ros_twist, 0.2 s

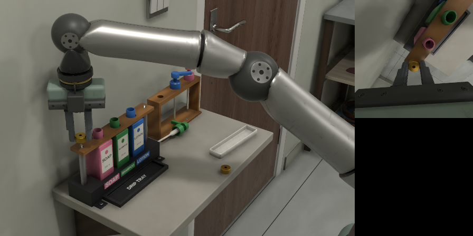R 631 285 169, 0 0 -100, -76 -65 0, 23. Camera -46 937 742, 48 -72 -50, -83 -56 2

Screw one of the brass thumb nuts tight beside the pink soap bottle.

twist: {linear: {x: 0.002, y: 0.002, z: -0.012}, angular: {x: 0.00, y: 0.01, z: 0.03}}
gripper: {position: 0.014}
